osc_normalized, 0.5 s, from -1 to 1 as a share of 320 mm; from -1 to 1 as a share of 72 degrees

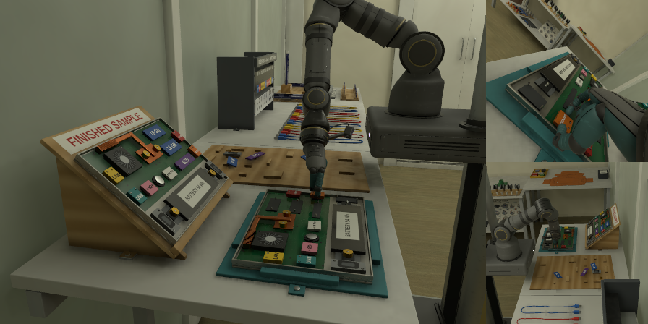R 290 313 784, -4 2 -100, 1 100 2, 11, tips 14 22 91, 15 54 92, 5 38 53. Base. Camera 254 1166 1124, 22 -93 -30, -97 -23 -1

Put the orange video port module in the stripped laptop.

[-0.004, -0.003, -0.043, 0.002, 0.000, -0.001, 1.00, 0.004, 0.024, -0.014, 0.006, -0.024, -0.019, 0.000, 0.000, 0.000, 0.000, 0.000, 0.000]
